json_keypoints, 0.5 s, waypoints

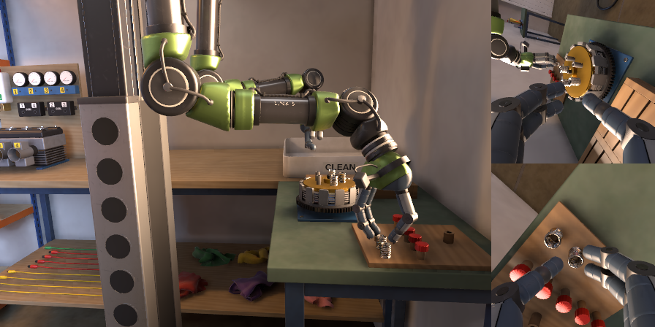R 467 -212 895, 0 -1 -100, -75 66 -1, 22, tips 0 -20 146, 12 19 147, -12 20 146. L 361 174 1016, 9 -87 -48, -20 46 -87, 20, tips 0 19 146, 12 -18 146, -12 -18 147. Base. Camera 296 -873 1167, -13 97 -20, 99 12 -3
{"right": {"points": [466.5, -211.2, 1015.4, 482.7, -226.1, 895.5, 450.7, -198.2, 895.2], "thumb": [0.0, -19.9, 145.6], "index": [11.5, 19.5, 146.7], "middle": [-11.5, 19.7, 146.5]}, "left": {"points": [349.9, 278.5, 1073.2, 356.7, 183.0, 998.2, 364.8, 164.7, 1032.9], "thumb": [0.0, 19.3, 145.7], "index": [11.5, -17.6, 146.2], "middle": [-11.5, -18.1, 146.6]}, "base": [0.0, 0.0, 0.000]}

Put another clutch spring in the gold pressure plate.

{"right": {"points": [466.4, -211.1, 1008.6, 474.1, -218.5, 888.7, 459.0, -205.4, 888.6], "thumb": [0.0, -14.0, 145.7], "index": [11.5, 9.8, 146.8], "middle": [-11.5, 9.9, 146.6]}, "left": {"points": [349.9, 278.5, 1073.2, 356.7, 183.0, 998.1, 364.9, 164.5, 1033.1], "thumb": [0.0, 19.6, 145.8], "index": [11.5, -17.2, 146.1], "middle": [-11.5, -18.5, 146.7]}}
